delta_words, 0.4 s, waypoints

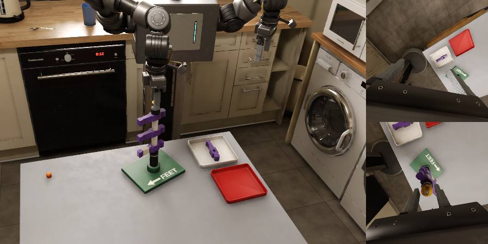R -45 720 1105, 0 100 0, 23 0 -97, 38. L 352 622 1345, 0 100 0, -44 0 -90, 110. Camera 1050, 4 58 81, 100 -7 0

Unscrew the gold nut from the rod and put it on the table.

R right 0 cw 51 L right 0
